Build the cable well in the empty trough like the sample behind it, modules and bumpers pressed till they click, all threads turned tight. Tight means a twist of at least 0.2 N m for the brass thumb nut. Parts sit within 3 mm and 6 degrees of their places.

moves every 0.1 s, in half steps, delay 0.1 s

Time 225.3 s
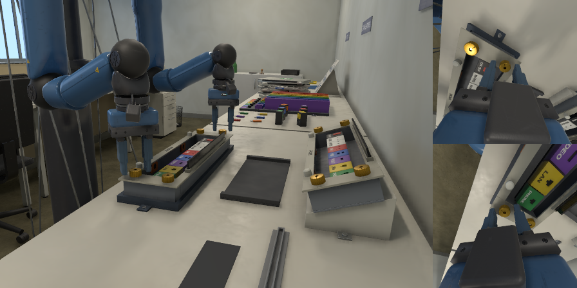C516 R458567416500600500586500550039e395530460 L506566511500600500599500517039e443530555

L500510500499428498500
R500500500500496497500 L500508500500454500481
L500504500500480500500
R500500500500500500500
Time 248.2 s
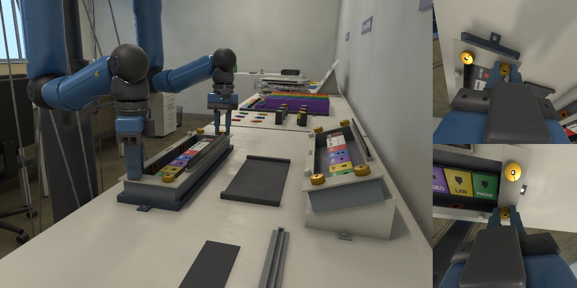C516 R458569416500600500505500400023e395530461 L506569512500600500599500488024e442530555

R500500500500612500500 L500498500500616500500
R500500500501612502500 L500498500500614500500
R500500500501612502500 L500498500500614500500
R500500500500610500500 L500498500498616501500
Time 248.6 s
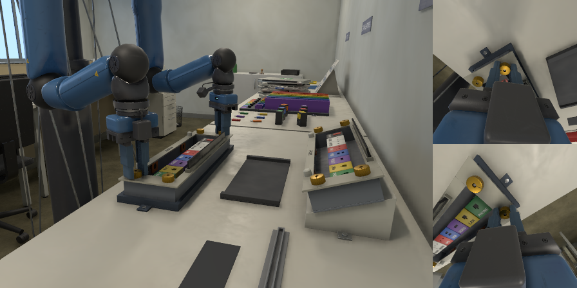C516 R458569416500600500420500439023e395530461 L506569512500600500544500410024e442530555

R500500500500610500500 L500498500498616501500
R500500500500612500500 L500498500500614500500
R500500500500610500500 L500498500500614500500
R500498500500600500500 L500498500500616500500
